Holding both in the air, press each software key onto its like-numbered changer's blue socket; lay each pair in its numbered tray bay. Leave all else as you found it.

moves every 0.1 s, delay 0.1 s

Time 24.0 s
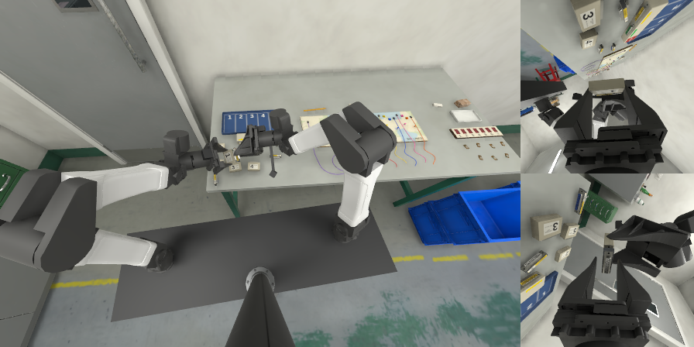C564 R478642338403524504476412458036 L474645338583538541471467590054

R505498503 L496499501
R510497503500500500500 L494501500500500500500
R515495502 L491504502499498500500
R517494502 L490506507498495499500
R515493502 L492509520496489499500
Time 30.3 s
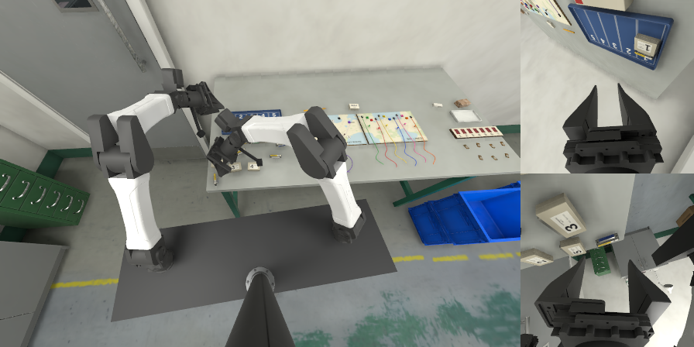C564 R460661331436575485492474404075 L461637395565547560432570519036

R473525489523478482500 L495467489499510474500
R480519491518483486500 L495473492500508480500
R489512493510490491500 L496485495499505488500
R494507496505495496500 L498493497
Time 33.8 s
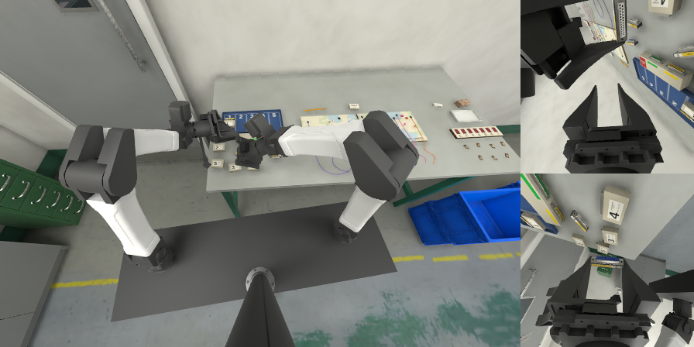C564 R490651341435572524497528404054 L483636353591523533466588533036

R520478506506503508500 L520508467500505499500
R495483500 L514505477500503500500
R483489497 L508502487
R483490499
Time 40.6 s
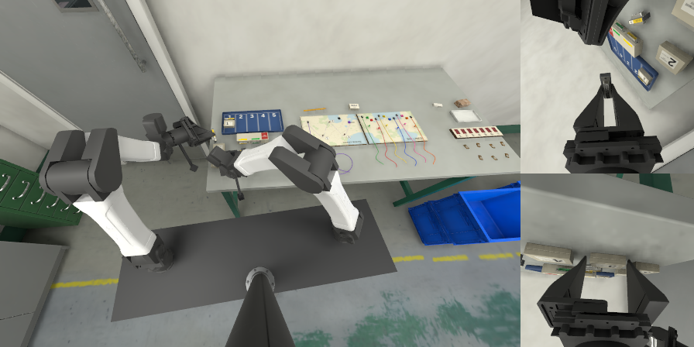C564 R473675343487571569401499484059 L456643364574525562456588517015

R500504499500500499460
R500502499500500499490
R500494502500500500490
R500485503501499501490
R504475502503494501500
R512469503506488502500 L501500501
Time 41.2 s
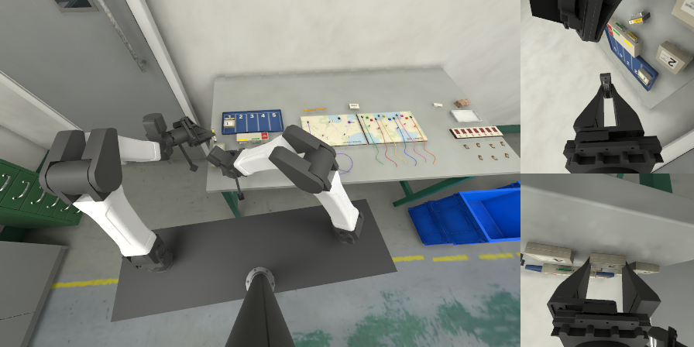C564 R473675343488571569401499483054 L456643364574525562456588517015

R522468504509479502500 L510499496500503500500
R529471504513472502500 L519498490501506500500
R534474502516466502500 L535497481501510500500
R537476500517462502500 L549496474501514500500
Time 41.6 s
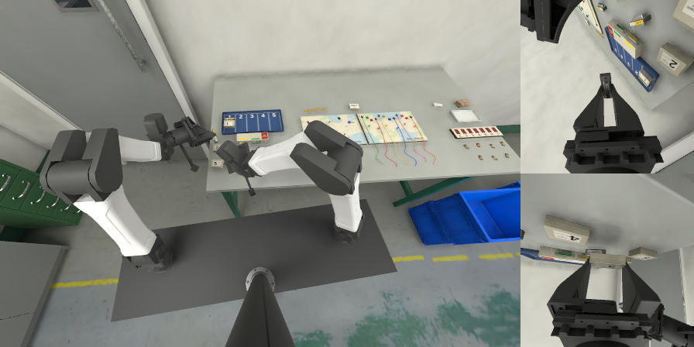C564 R479665343471564571407500463054 L459643363576525560456588519015

R538476500518460501500 L562495467502518500500
R538475499518459501500 L570496463502520499500
R538475498519459501500 L569498463501520499500
R539476497518459501500 L563498467500518500500
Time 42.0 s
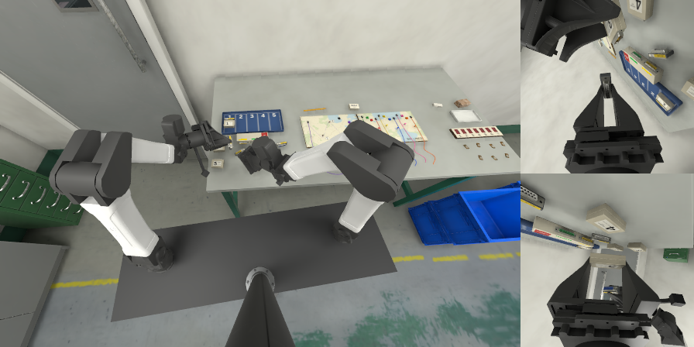C564 R492658344440551562433511427054 L477642353586524546461588527015

R537479497517461501500 L548499476500514500500
R533480497515464501500 L535499483500510500500
R521481498513472501500 L520500490
R510482499510479501500 L510501495500503500500
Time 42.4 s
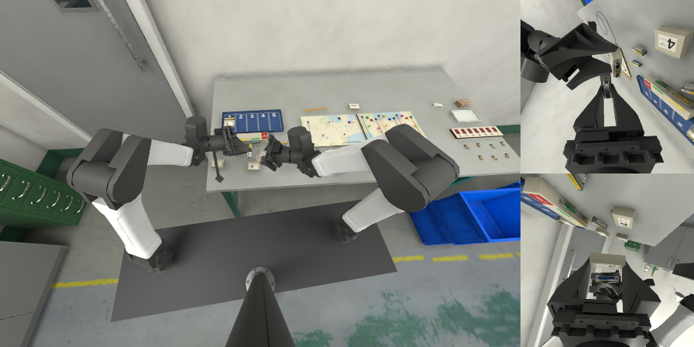C564 R505651343417541537473527408054 L495642343592524530466588533015

R498485500
R491488501503494501500
R492492501
hold
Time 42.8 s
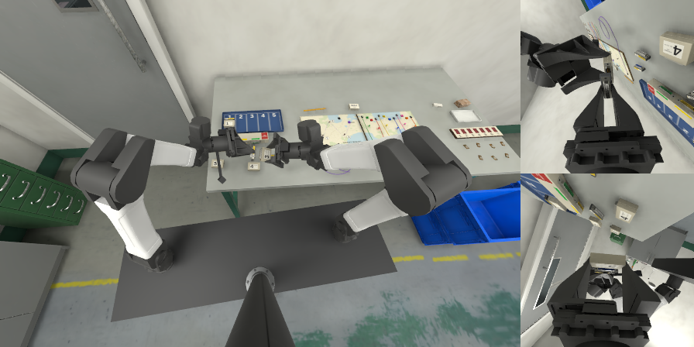C564 R507647342411539525489533406054 L497642342593524528467588534015

hold
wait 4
R496494501502499501500
R495492501
R494491500
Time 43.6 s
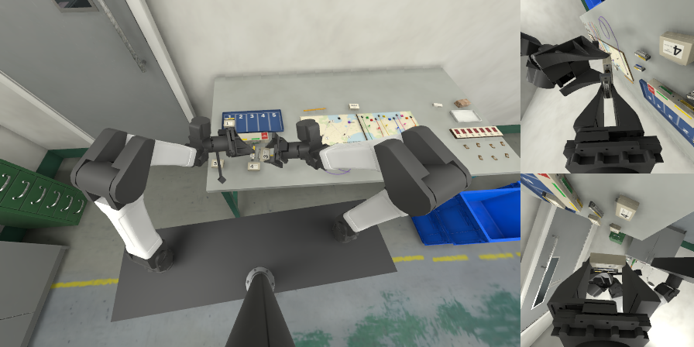C564 R506647342411539524490534406054 L497642342593524528467588534015

R493491500
R492493499
R492494500
R493494501
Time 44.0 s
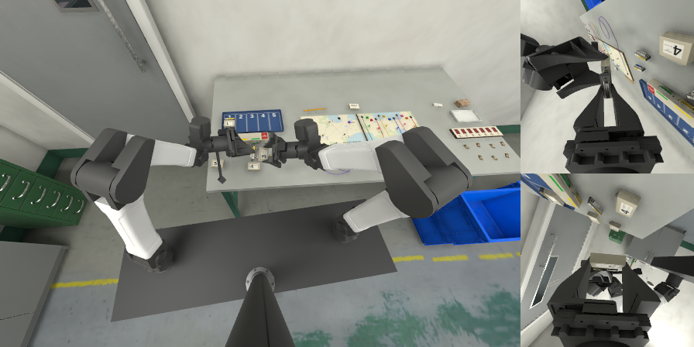C564 R504646341411539523490534406054 L497642342593524528467588534015

R494494502
hold
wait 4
R501498502501500501500
R504500502
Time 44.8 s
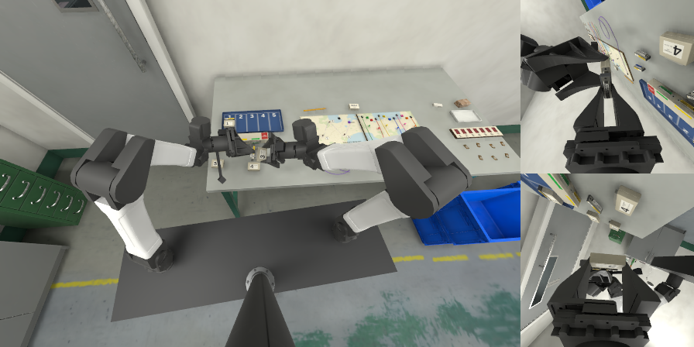C564 R503645341411539524490534406054 L497642342593524528467588534015

R503501501501500501500
R502500502
R499498502
R496496502
R495496502
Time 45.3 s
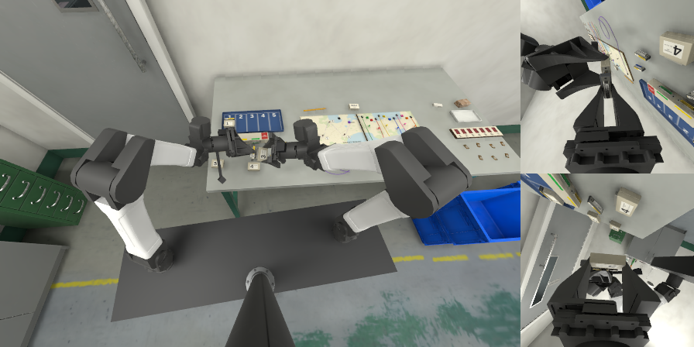C564 R504646341411539524490534407054 L497642342593524528467588534015

hold
R496497501
hold
hold
R497497501
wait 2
R486482500505494505500 L505503495499502500500
R475466498510489510500 L510506491498504500500
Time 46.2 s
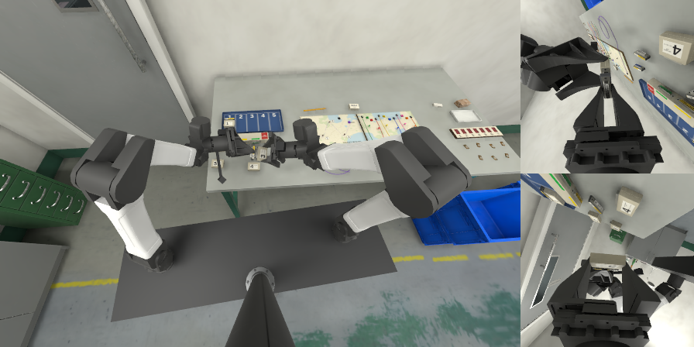C564 R503645341411539524489534407054 L497642342593524528467588534015

R463445493516483517500 L516510484496506501500
R452423487523476523500 L523516477494508502500
R441401478530468529500 L529520469492510503500
R433381468536461535500 L534525461491512504500
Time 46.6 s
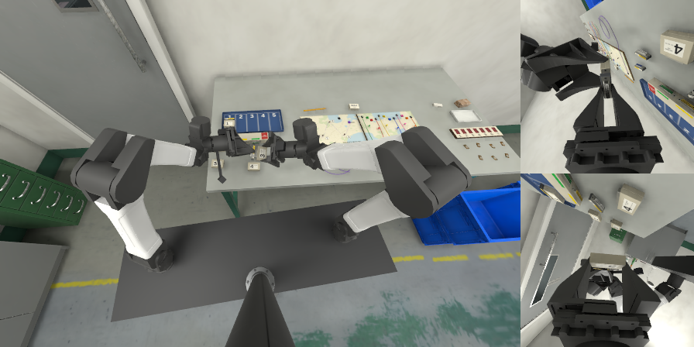C564 R502644341410537523490536407054 L498642342593524527467588534015

R428364458542455539500 L538529456489514504500
R424350450547450543500 L542532451488515505500
R423345445549448544500 L543534449
R424343443550447545500 L543536447488515506500
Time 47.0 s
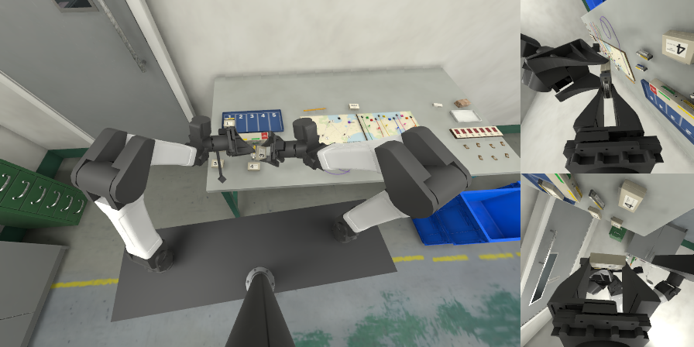C564 R501642341409535522492537407054 L499641341594524526468588535015

R424342443551447545500
R426347446549449543500 L541535449
R436372461541458536500 L533529460490512505500
R447404477530469528500 L525523471492508504500
R463437489520480518500 L515517482495505502500
R481469499510491509500 L506510492497502501500
R501499501501500499500 L497504501499499501500
R519522502494507491500 L490499509501497500500
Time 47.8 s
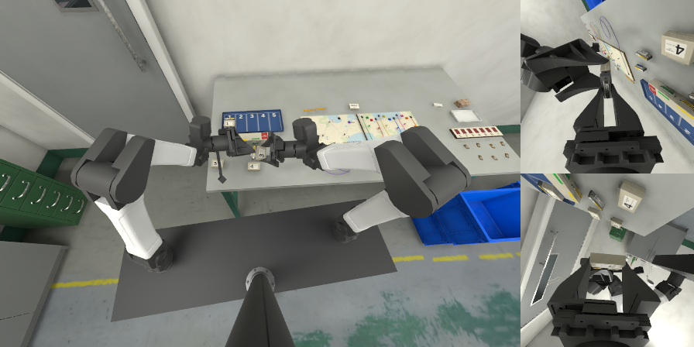C564 R501644341410536523490535407054 L498642342593524527468588534015

R522526502493508490500 L489497510502497499500
R519523501 L491497508
R509512500496503496500 L496499503501499499500
R500502500500500499500 L500500500500500500500
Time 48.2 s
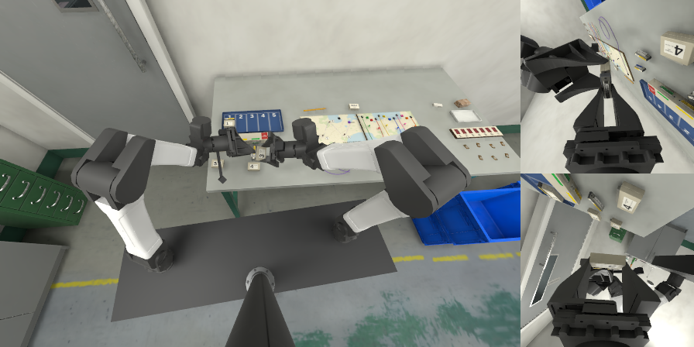C564 R503645342411538524489534407054 L497642342593524528467588534015

R499500500501499500500 L500500499
hold
hold
L499501500500500500521
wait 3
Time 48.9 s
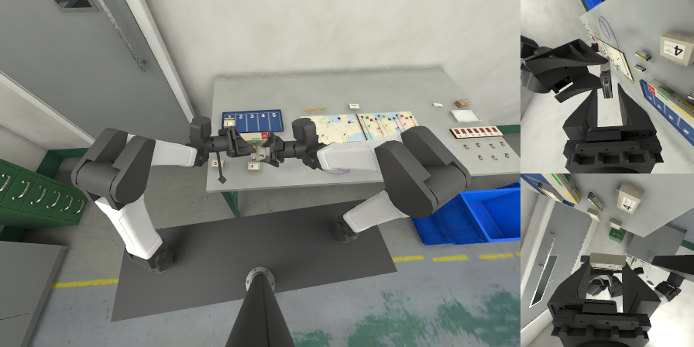C564 R502645341411538524490534407054 L497642342593524528467588534036

L499500500
R503501502 L495498500
R507502503 L491497500
R510505505499502500500 L485494500500499500500
R509508509497505500500 L483492499
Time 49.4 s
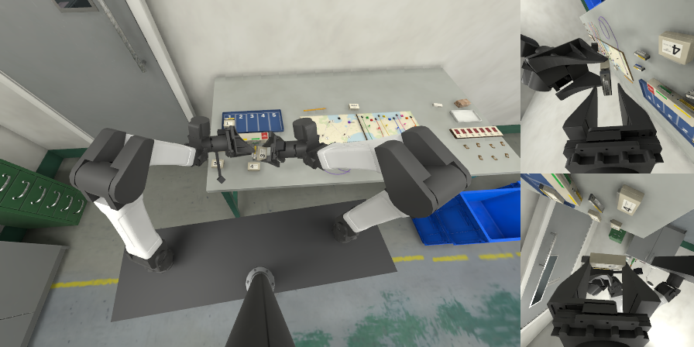C564 R504645342411538524490534407054 L496642342593524528467588534036

R502508518496511501500 L485492499
R493507528495517502500 L488494498
R489506540494523502500 L492497498
R485506546492526502500
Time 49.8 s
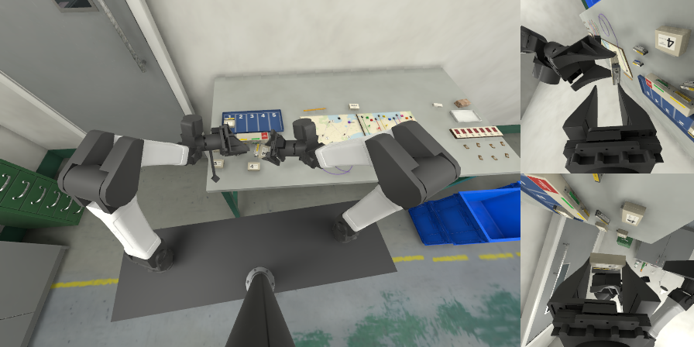C564 R505649348415541534476528407054 L491640343593524529466588534036

R485508547491527502500
R486510546490528502500
R487512546491528501500
R487512547490528501500
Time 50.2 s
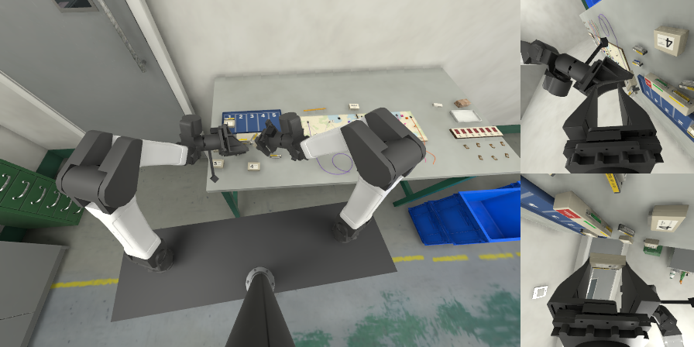C564 R501654363430546554447517417054 L491640342593524529466588534036

R487513547490529501500
R487513549490530501500
R487513548490530501500
R488513546490529500500
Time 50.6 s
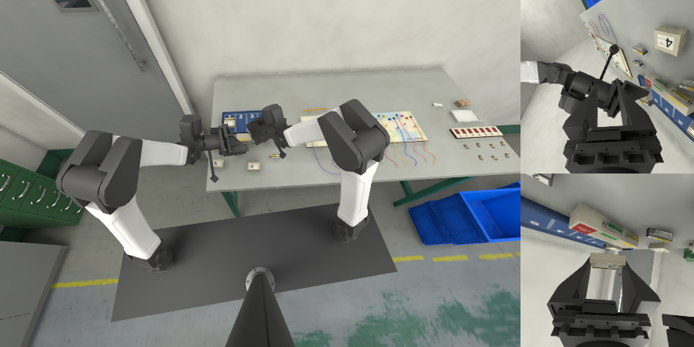C564 R497659379451554569421507439054 L491640342593524529466588534036

R489513544490528500500
R489512541491526500500
R490511537492524500500
R491510534493522500500
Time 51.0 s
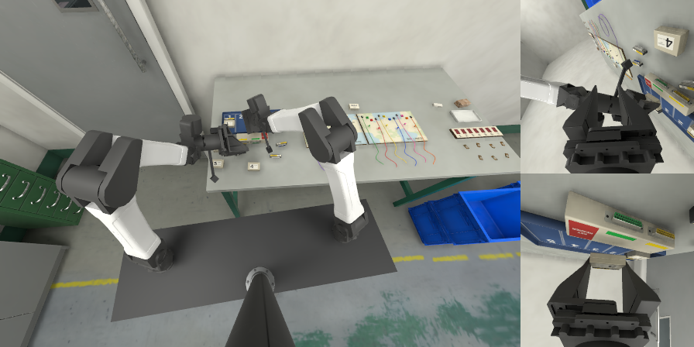C564 R494664393475563574406501467054 L491640342593524529466588534036

R493509530494520500500
R494508527495518500500
R495506520496513500500
R496504513497509500500
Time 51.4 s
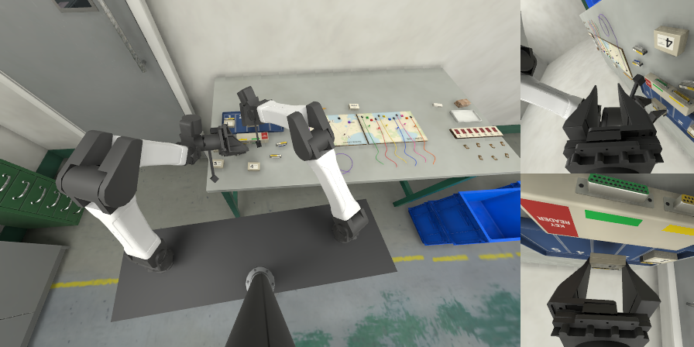C564 R493668403492569572401500489054 L491640342593524529466588534036

R497501507
hold
hold
R500498503
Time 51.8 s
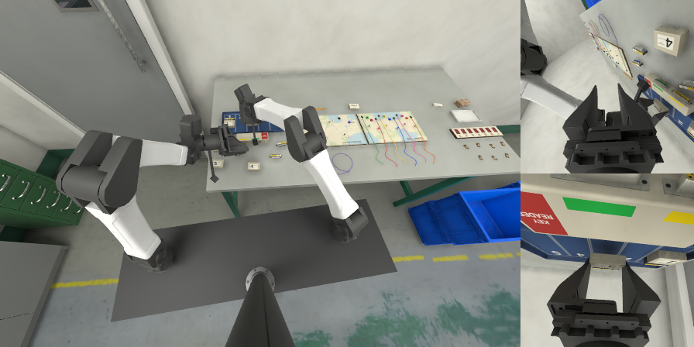C564 R492669405496571570400500494054 L491640342593524529466588534036

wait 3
R502501505501502501500
R504504508
R503506509
R502507510502502501500
R500507509
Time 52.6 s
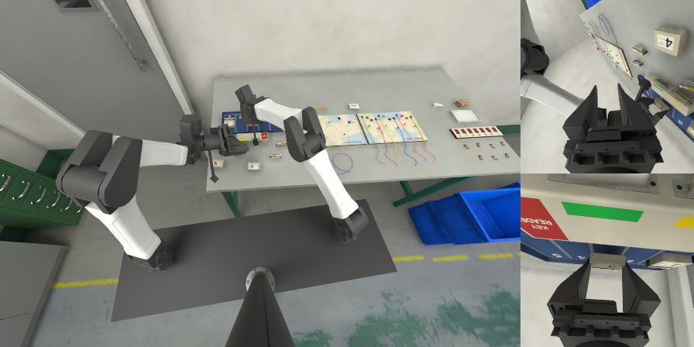C564 R493671407497571570400500496054 L491640342593524529466588534036

R499507507502501500505
R498506507502500500500
R500504507
R499502505
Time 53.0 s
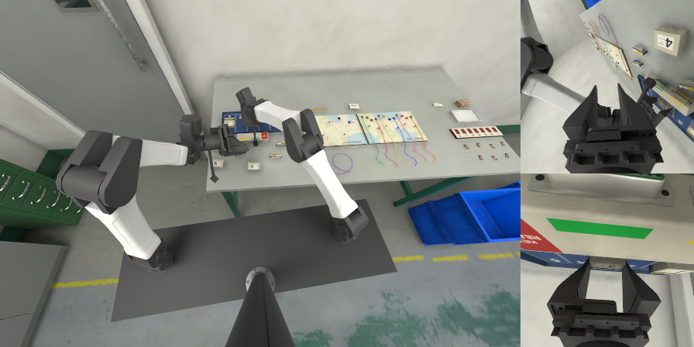C564 R493674408497571571400500496054 L491640342593524529466588534036

hold
hold
hold
R500500500500500500500
hold
hold
hold
R500500500
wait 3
R500500500500500500510
R500500500500500500506
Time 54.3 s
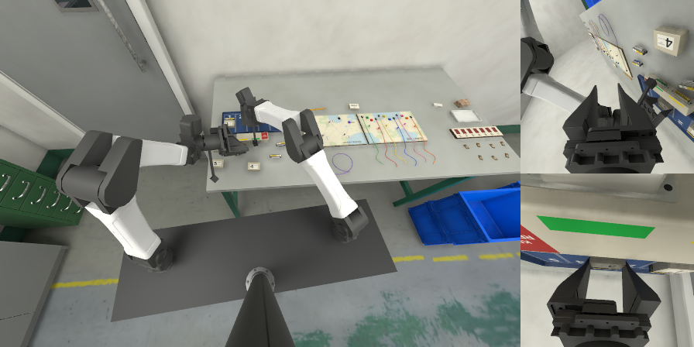C564 R492674408497570571400499496054 L491640342593524529466588534036

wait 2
R500499500
R501496499
R502492497
R499484490
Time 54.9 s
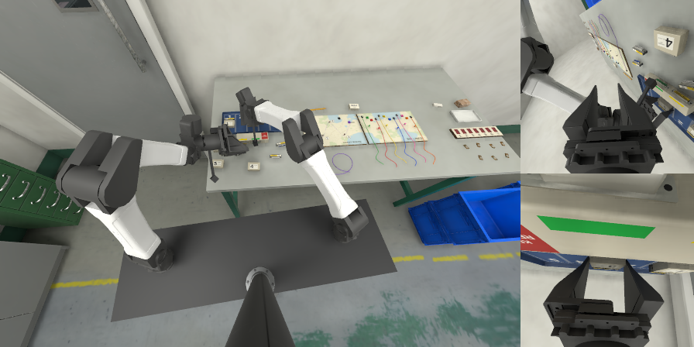C564 R492674408497570571400499496060 L491640342593524529466588534036

R501476485499500500500
R505472475496500500500
R512474466492501501504
R526482454485502500500
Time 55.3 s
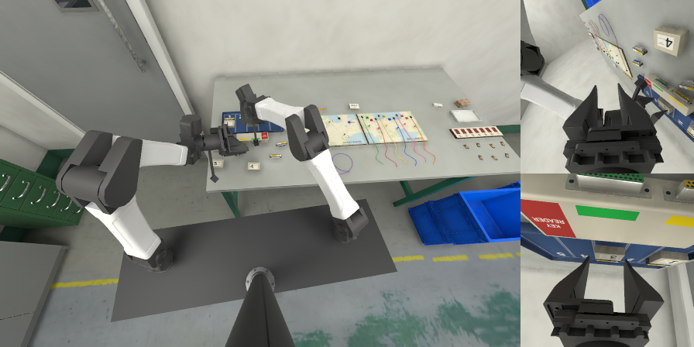C564 R494667402497572569400500496060 L491640342593524529466588534036

R536492443480503500508
R542500435475503499500
R545505431474503499505
R546509429473503499500
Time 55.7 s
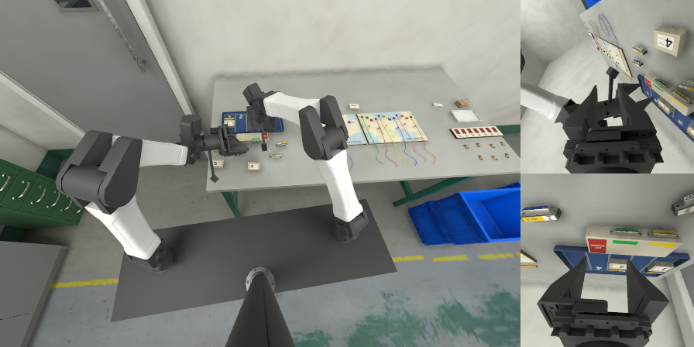C564 R505665383499587550400499499075 L491640342593524529466588534036

R544511431474503500500
R534511444479503500500
R523508461486502500500
R512504479493501500500
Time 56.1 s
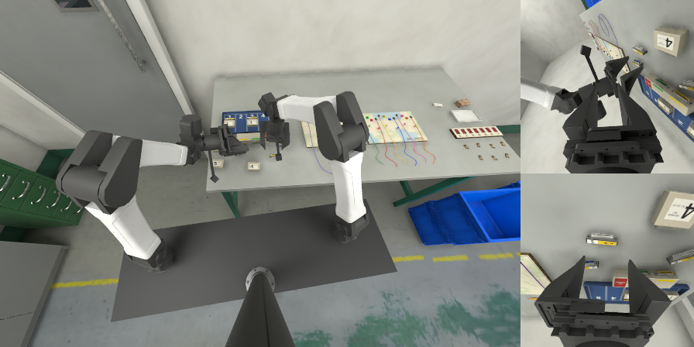C564 R519669362501597524400500502075 L491640342593524529466588534036

hold
hold
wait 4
R502506499499500500500
R502513498498499500500
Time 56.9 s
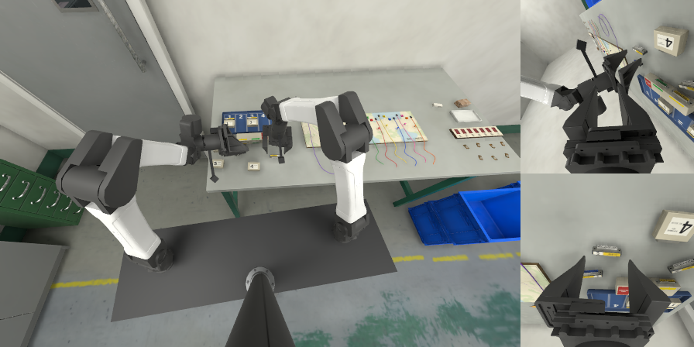C564 R520670358501598520400501503075 L491640342593524529466588534036

R501518499
R501520499
R501519498
R502516497
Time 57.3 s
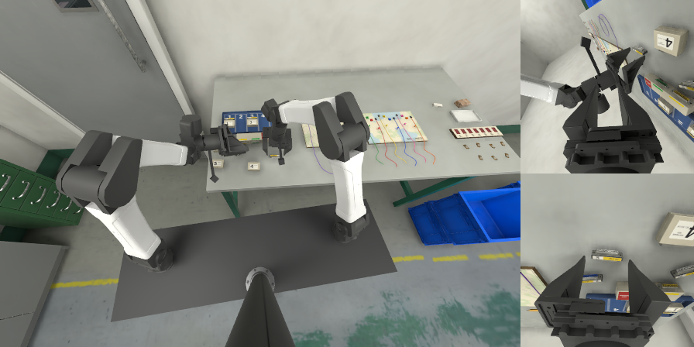C564 R521674358501598519400500502075 L491640342593524529466588534036

R502511498
R501506499499500500460
R500503499499500500460
R500503499499500500460
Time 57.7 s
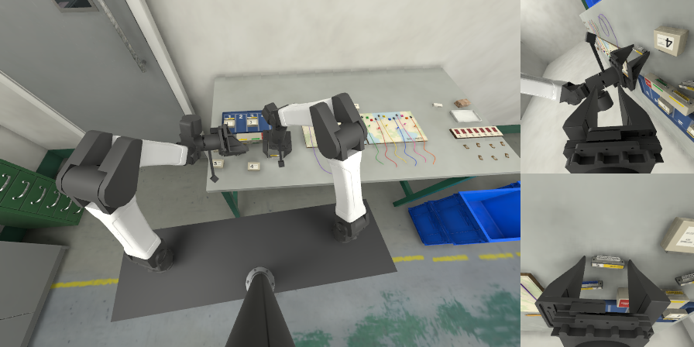C564 R521678358501598519400501502064 L491640342593524529466588534036

R501503500499500500490
R500502500499500500490
R499494501500500501490
R498485503501501501500
R497474502501506503500
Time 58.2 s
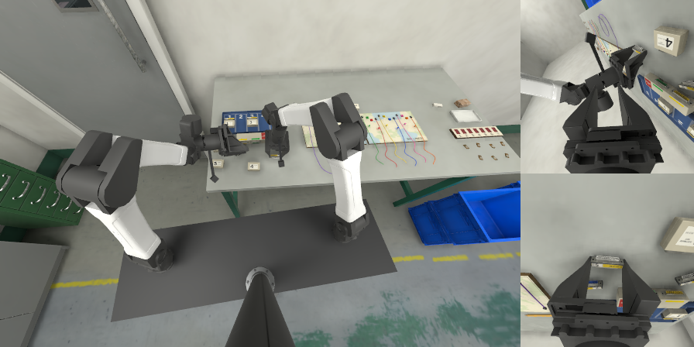C564 R521677358501598519400501502054 L491640342593524529466588534036

R497466502500514507500 L500499499
R497463498499524511500 L506499501500498500500
R498465496498533515500 L513499504500494500500
R498466495498540518500 L523500509500488500500
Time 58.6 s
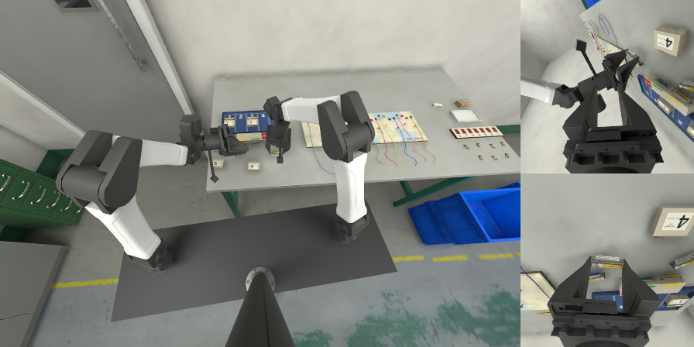C564 R520669358498598518401495516054 L491640342592524529466588533036

R498467494497544520500 L533501512500484499500
R497467494497545521500 L538499516500481499500
R497467494497544521500 L539497517501481498500
R496467495497542520500 L532497515500483498500
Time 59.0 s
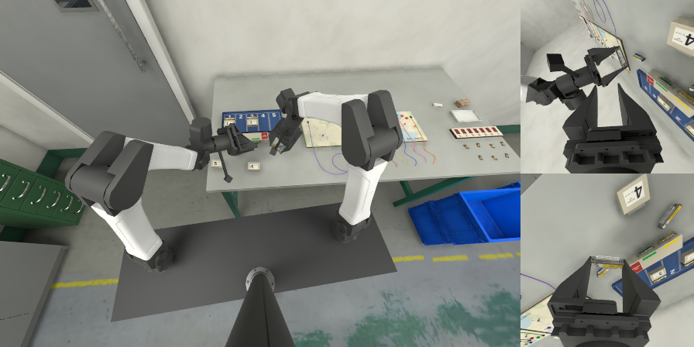C564 R519657356485597520424476561054 L501639346586524544462588528036

R495469495498538518500 L524498511501488499500
R490473494499530515500 L514498506500493499500
R487478493499522510500 L507498503
R486484494500512506500
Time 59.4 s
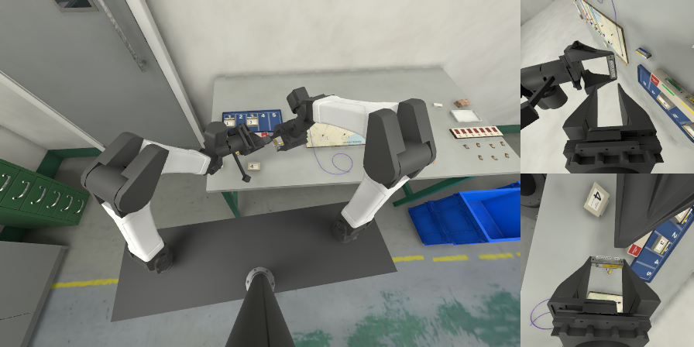C564 R517647354475593526465466587054 L509639350578523558459588521036

R487488496
R493493497
hold
R498496500
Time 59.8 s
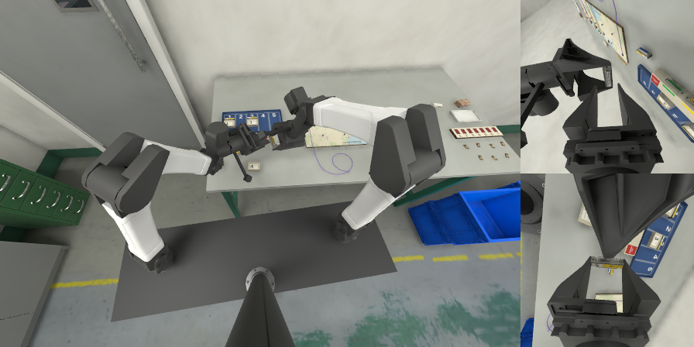C564 R513643353474592528476465591054 L510638350578523558459589521036

hold
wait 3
L504501502
L507502503500500499497
L510504504
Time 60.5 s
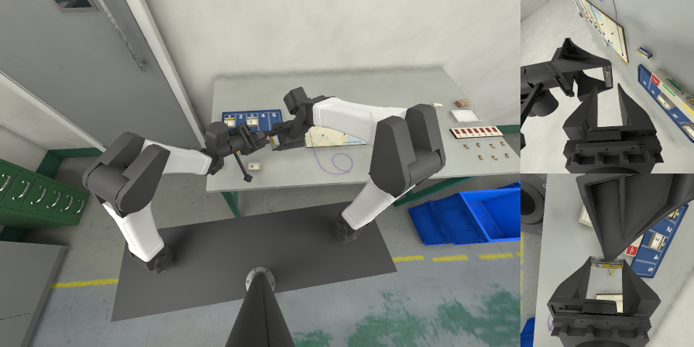C564 R513643352474592528476466591054 L510639350578523558459589521034

L511506504500500499500
L512506504
L512506505500500499500
L511505505
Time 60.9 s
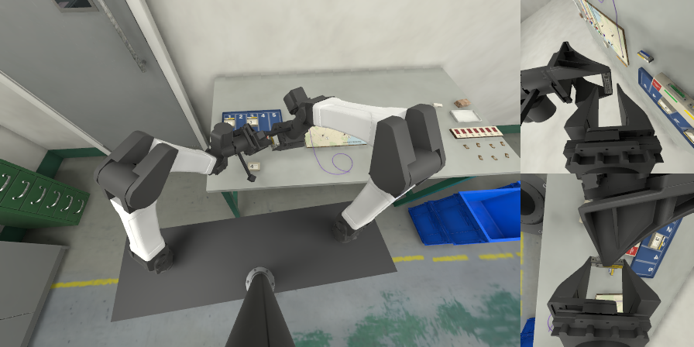C564 R513643352474592528476466591054 L514641351579522558459589521033

L509504504
L506502502
hold
hold
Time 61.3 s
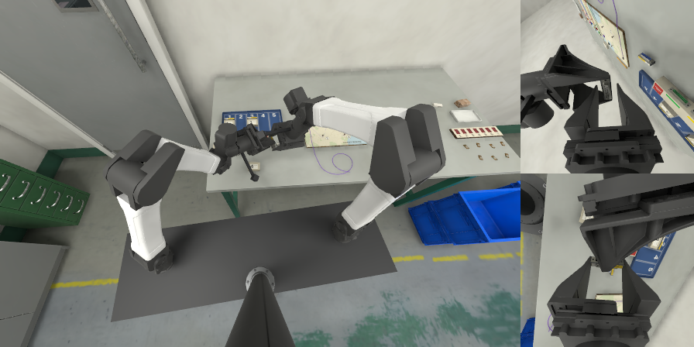C564 R513643352474592528476466591054 L516642352579522558460589521033

L502500502500500500467
hold
hold
hold
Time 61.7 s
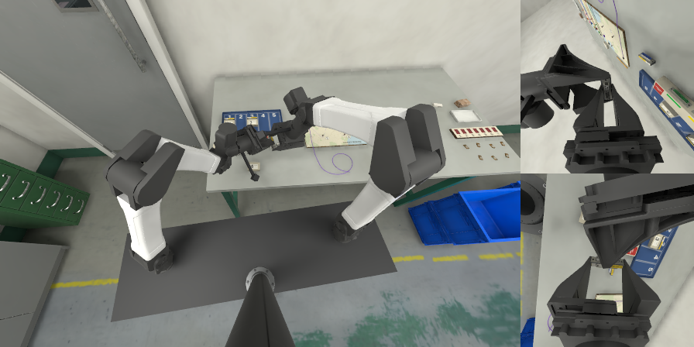C564 R513643352474592528476466591054 L516642352579522558460589521015

hold
hold
R499495501501500501521
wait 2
R498497501
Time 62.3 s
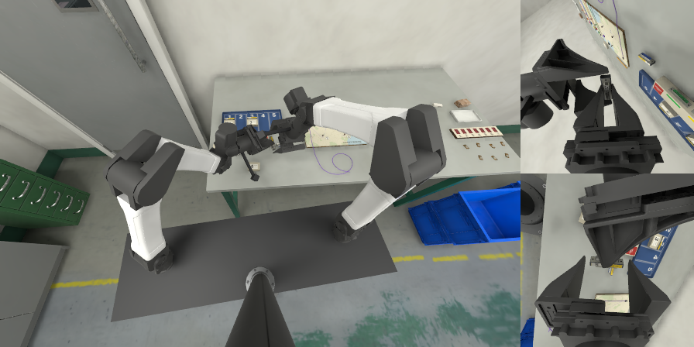C564 R514643352473592528476465591075 L516642352579522558460589521015

R500494501 L495500502
R503489501 L484498504501499499500
R502484498502499499500 L466498505501497500500
R497481495503496497500 L445498509501495500500
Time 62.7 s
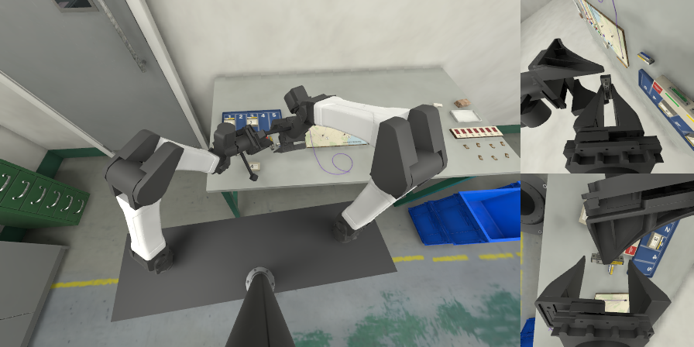C564 R514641352473592528475465590075 L514642353578522558460589521015

R485489493506491493500 L430496511502494500500
R467505494509483487500 L424495512502493499500
R452519494512477482500 L423495510502493500500
R443529495513474478500 L421497509501493500500
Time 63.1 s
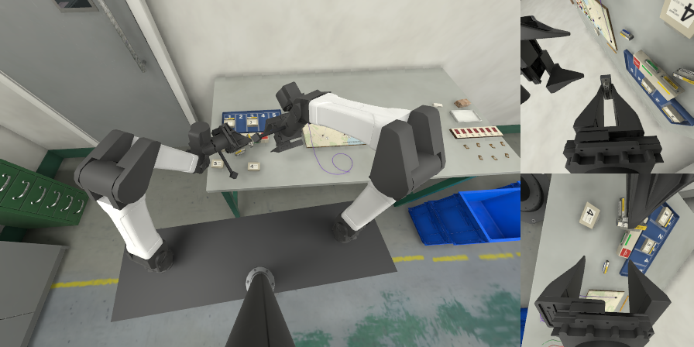C563 R509639351477592531465462586075 L493643357574522563458589518015

R441532495514473477500 L421496511501493500500
R441533494514473477500 L423495512501493500500
R441533494514472477500 L424496512501493500500
R440532494514472477500 L423501511500494500500
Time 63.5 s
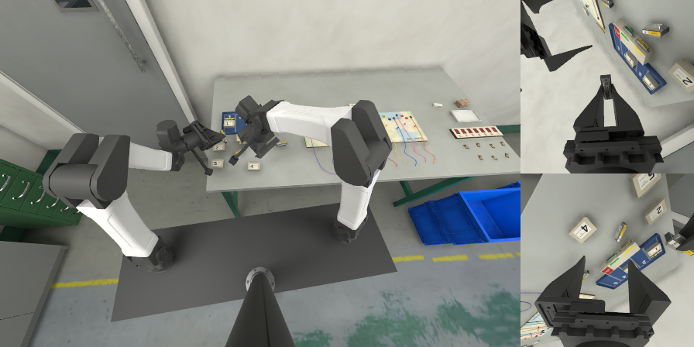C564 R488650349492590542428465560075 L463642362567522571456589514015

R439532494515472476500 L422502511500494500500
R438534494515471476500 L422501512501493500500
R442534493514472476500 L431501510501494500500
R448531493512476479500 L447500507500495500500
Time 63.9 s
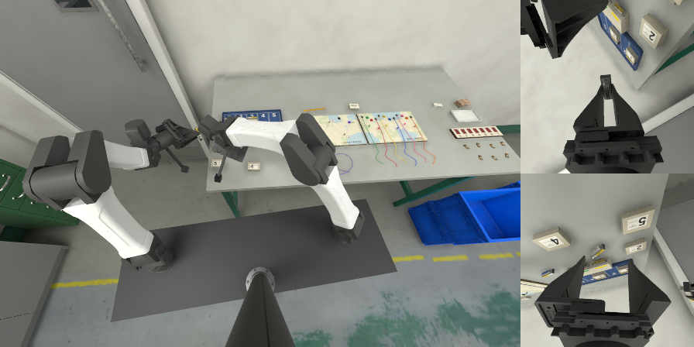C564 R467660349499582557406480527075 L437643366561522576455588511015

R460525494510481483500 L465500505
R471518495507486487500 L481500503
R483512496504491491500
hold
